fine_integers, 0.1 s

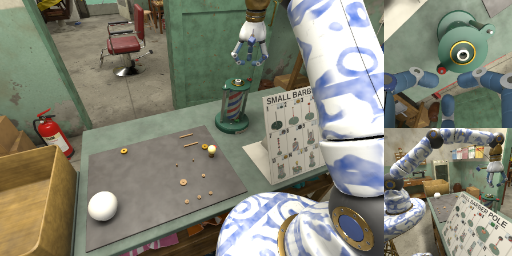R 553 -332 287, 2 -8 -100, 99 14 1, 28, tips 0 -22 133, 19 11 132, -19 11 132. Base. Camera 113 249 589, 61 -44 -66, -59 -80 -1
55328,-33205,28712,20200,23240,-715,2768,0,-2189,13258,1911,1103,13238,-1869,1074,13237,0,0,0

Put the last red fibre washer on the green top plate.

54565,-29399,26789,15468,26264,-684,2730,0,-2231,13250,1841,1068,13233,-1875,1086,13230,1,22,2
